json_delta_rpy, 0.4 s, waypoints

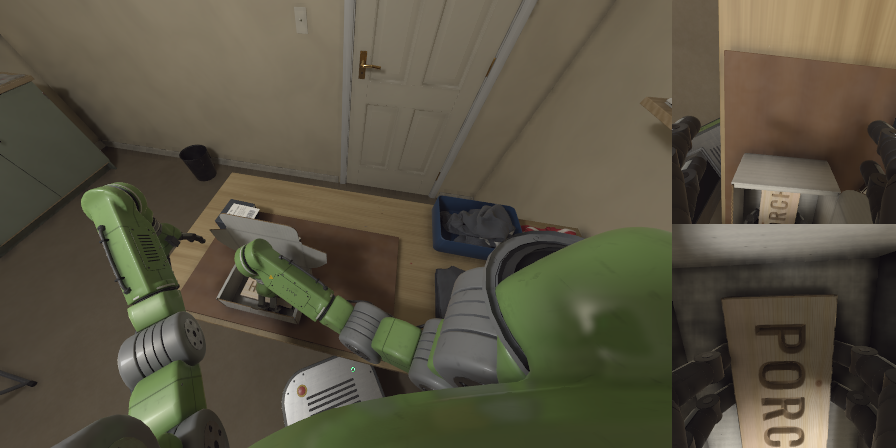R 405 74 806, 0 0 -100, -84 55 0, 69, tips 18 -44 146, 18 41 147, -18 41 146, -18 -44 146. L 535 301 947, 0 0 -100, 89 -46 0, 126, tips 18 74 147, 18 -74 147, -18 -74 147, -18 74 147. Base. Camera 102 -23 1544, 56 -20 -81, -33 -94 0

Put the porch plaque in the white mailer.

{"right": {"position": {"x": 0.0, "y": 0.1, "z": -2.0}, "rotation": {"roll": 0.2, "pitch": -0.2, "yaw": 0.0}, "grip": 0.59, "thumb": {"thumb_x": 0.0, "thumb_y": -3.2, "thumb_z": 0.1}, "index": {"index_x": 0.0, "index_y": 3.1, "index_z": -0.1}, "middle": {"middle_x": 0.0, "middle_y": 2.7, "middle_z": 0.1}, "ring": {"ring_x": 0.0, "ring_y": -2.8, "ring_z": 0.0}}, "left": {"position": {"x": 0.2, "y": 0.4, "z": -0.2}}}
